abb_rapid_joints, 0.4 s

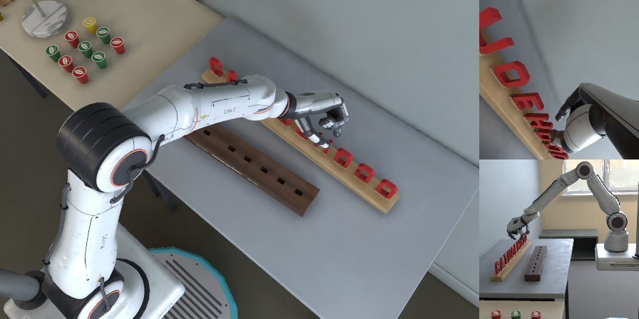R joints 0 26 106 -98 37 53, 723 -147 120, 3 -64 -76, 100 -2 5, 10, tips 22 45 177, 22 91 178, 9 61 105, -14 57 94, -30 56 85. Torso joints 530. Base. Camera 193 -308 1035, 31 30 -90, 66 -75 -2
MoveAbsJ [-0.4,25.6,106.2,-97.9,36.9,52.8], vmax, fine, tool0;
g_MoveTo 9.9;
Set_thumb [21.7,45.3,176.8];
Set_index [22.0,91.5,178.4];
Set_middle [8.8,61.4,105.2];
Set_ring [-13.9,57.4,93.6];
Set_little [-30.3,55.6,84.8];
Set_torso [530.0];
Set_base [0.0,0.0,0.0];

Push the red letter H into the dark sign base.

MoveAbsJ [-0.6,27.3,107.0,-101.7,37.2,57.2], vmax, fine, tool0;
g_MoveTo 0.0;
Set_thumb [20.8,52.2,176.8];
Set_index [22.1,82.3,178.3];
Set_middle [8.6,61.4,105.3];
Set_ring [-14.0,57.5,93.8];
Set_little [-30.0,55.6,84.9];
Set_base [0.1,-0.1,0.0];
